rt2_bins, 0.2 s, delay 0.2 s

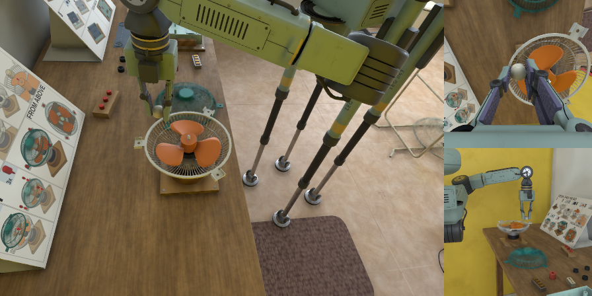R 699 21 173, 0 0 -100, -84 54 0, 25. Base. Camera 844 437 575, -40 -50 -77, -84 53 10

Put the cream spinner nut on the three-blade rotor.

0 118 146 122 127 128 137 215 128 128 128
